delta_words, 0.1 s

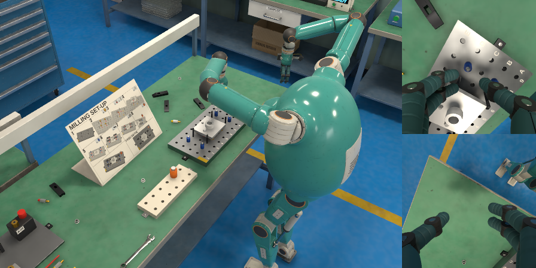R 439 1152 1765, -1 100 0, -4 0 -100, 56, tips 0 -37 145, 12 35 147, -12 35 146. L 94 1189 1603, -1 100 0, 100 1 -8, 29, tips 0 23 145, 12 -23 146, -12 -22 147. Base. Camera 1311, 1 66 75, 100 -1 0

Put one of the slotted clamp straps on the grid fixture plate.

Rt500500500i500500500m500501500 L right 0 open 1t500501500i500500500 B502499497
